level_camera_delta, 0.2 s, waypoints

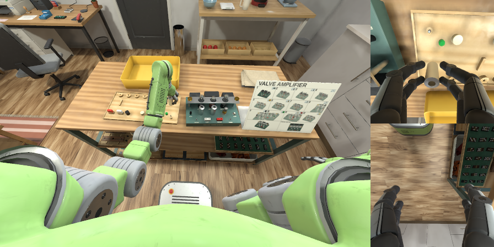R 600 609 92, 0 100 0, 1 0 100, 126, tips 18 -74 147, 18 74 147, -18 74 147, -18 -74 147. L -99 598 531, 2 98 17, -100 0 8, 28, tips 18 22 147, 18 -22 147, -18 -24 147, -18 23 147. Base. Camera 1478, 0 86 52, 100 0 0

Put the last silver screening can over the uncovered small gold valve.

R500500500500500500500i500500500m500500500r500500500 L500498500500500500499t500500500i500500500m500504499r500497499
